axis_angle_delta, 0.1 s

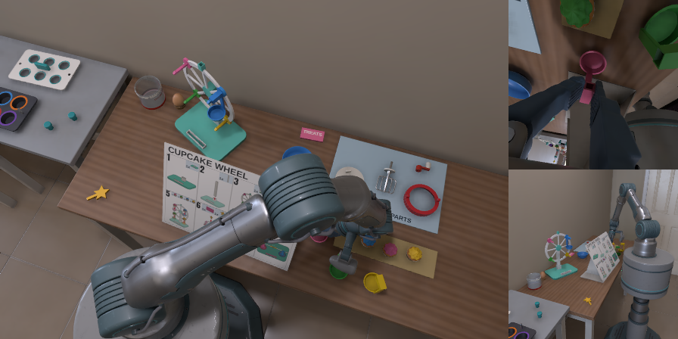R 395 -313 84, 0 42 -91, -100 0 0, 15. Base. Camera 41 -287 1161, 39 19 -90, 37 -93 -3

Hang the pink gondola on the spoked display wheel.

position: 0.3 -0.2 1.5; rotation: -0.48 -0.53 -0.70 1.4; gripper: 0.0
base: 0.0 0.0 0.0
